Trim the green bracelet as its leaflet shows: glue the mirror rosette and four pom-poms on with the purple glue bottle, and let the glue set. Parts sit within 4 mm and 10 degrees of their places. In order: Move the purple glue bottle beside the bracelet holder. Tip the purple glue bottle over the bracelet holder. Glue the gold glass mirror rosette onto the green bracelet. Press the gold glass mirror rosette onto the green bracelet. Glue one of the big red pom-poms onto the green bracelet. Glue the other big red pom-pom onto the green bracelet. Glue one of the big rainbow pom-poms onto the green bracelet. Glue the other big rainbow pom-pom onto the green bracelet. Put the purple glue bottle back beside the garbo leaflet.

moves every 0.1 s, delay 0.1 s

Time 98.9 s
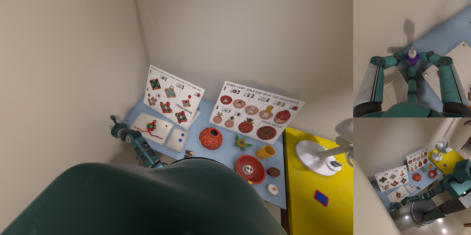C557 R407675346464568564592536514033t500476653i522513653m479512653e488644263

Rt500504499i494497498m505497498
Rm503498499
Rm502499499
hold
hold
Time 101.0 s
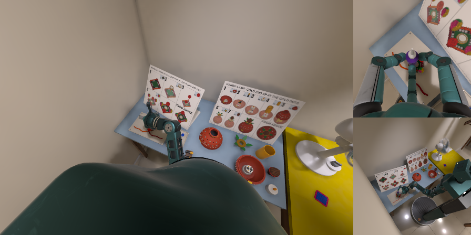C557 R459654348460572557588548500027t500477653i520512653m484509651e504647255

R555489497502506501500
R555489497504507500500
R555489496504507500500t500504498i496497498
R555488495505507499500
R555488494506507498500
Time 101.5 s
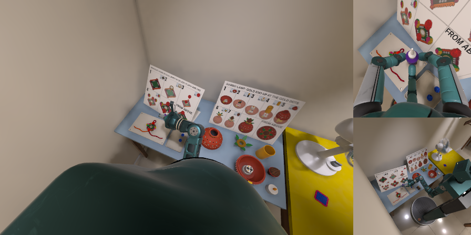C557 R488648347465568564586551494027t500477653i520512653m484509651e507648252

R554489494506508498500
R555488496506508497500
R555488498507508496500
R555490502508507496500
R555491506508506496500
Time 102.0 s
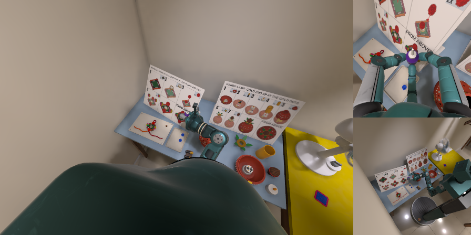C557 R517641344476561576587548489027t500477652i521512653m484509651e511647252

R554492512508505496500
R551495518508504495500
R542503523508501494500
R532512526507497493500
R521521529507494491500
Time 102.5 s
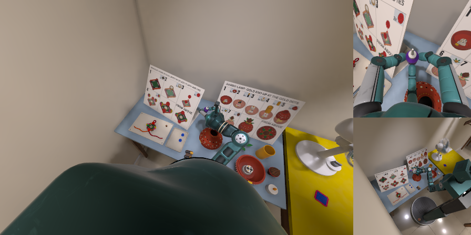C557 R544638351486550586590543490027t500477652i521512653m484509651e523644260

R513527531506492489500
R507529530505492490500
R503527528504493492500
R499524526503494494500
R495520525502496496500
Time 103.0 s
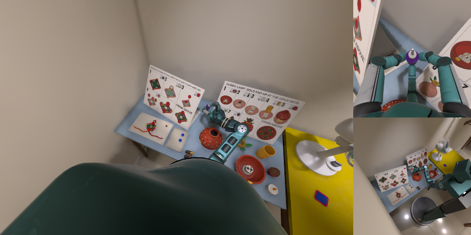C557 R551652367481543588596529506027t500477652i521512653m484509651e532639270

R491517525500498500500
R489514525498501504500
R489511524496503507500
R490509523495506509500
R493506522495508511500
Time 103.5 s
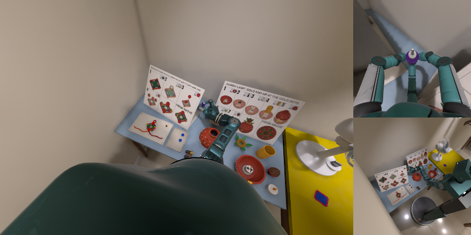C557 R546660380478543588595531508027t500477652i521512653m484509651e534634280

R496505521494510511500
R500504520494512509500
R502505519494513507500
R504504517494513505500
R505504516494514503500
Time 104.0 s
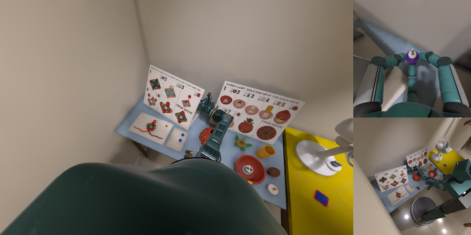C557 R545664392488550586587548484027t500477652i521512653m484509651e532632286

R507505515494515501500
R508507514494516499500
R510507511494516498500
R511507508495516497500
R513507506495515495500
